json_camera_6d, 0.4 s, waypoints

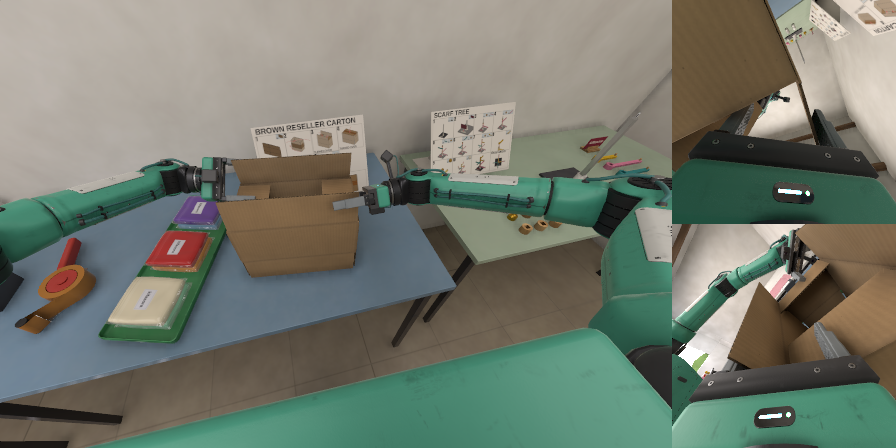R 4 -54 625, -98 18 2, -2 -21 98, 87. L -234 -119 682, 98 -1 18, -2 -100 8, 86. Base. Head -11 49. Camera 699, 0 -66 -75
{"right": {"position": [0.004, -0.054, 0.625], "rotation": [-0.185, -0.960, -0.210, -0.018, -0.210, 0.977], "gripper": 0.087}, "left": {"position": [-0.234, -0.119, 0.682], "rotation": [-0.175, 0.085, 0.981, -0.020, -0.996, 0.083], "gripper": 0.086}, "base": [0.000, 0.000, 0.000], "head": [-0.200, 0.849]}

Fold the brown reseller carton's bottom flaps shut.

{"right": {"position": [0.004, -0.060, 0.636], "rotation": [-0.190, -0.978, -0.081, 0.009, -0.084, 0.996], "gripper": 0.069}, "left": {"position": [-0.234, -0.109, 0.678], "rotation": [-0.186, -0.037, 0.982, 0.002, -0.999, -0.037], "gripper": 0.069}, "base": [0.000, 0.000, 0.000], "head": [-0.200, 0.849]}
